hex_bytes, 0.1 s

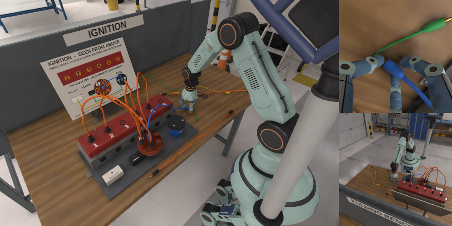R 120 762 832, 2 100 2, -79 3 -62, 28, tips 0 -29 146, 16 9 147, -16 9 148. Base. Camera 1621, 0 69 72, 100 -1 0

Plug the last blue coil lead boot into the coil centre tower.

800800800800800800D29800800800800800800800800800800800800
